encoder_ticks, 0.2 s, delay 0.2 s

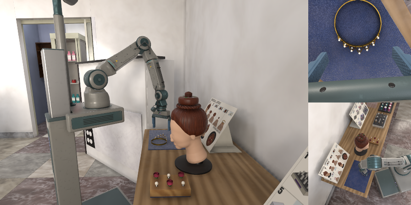R joints 0 51 -22 122 66 20 81, 442 -127 805, 0 2 -100, -35 94 2, 110. Torso joints 594. Camera -260 -1018 1183, 58 80 -18, 81 -59 -2
2042,2633,1793,3440,2802,2280,2970,110,594

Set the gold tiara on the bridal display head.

2063,2671,1835,3422,2849,2246,2954,110,594
